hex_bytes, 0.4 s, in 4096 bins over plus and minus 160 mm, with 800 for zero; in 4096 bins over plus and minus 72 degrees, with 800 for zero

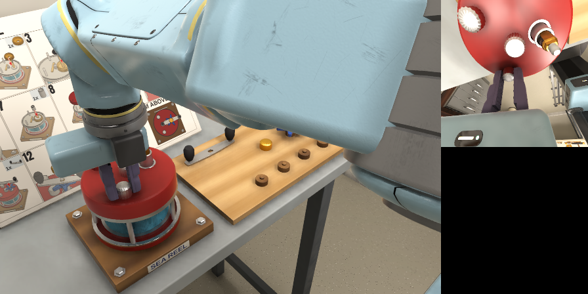R -119 319 358, 0 100 0, 87 0 50, 17. Camera 449, -1 59 81, 100 1 0

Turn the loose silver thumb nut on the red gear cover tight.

8098348017FB80879B8C9
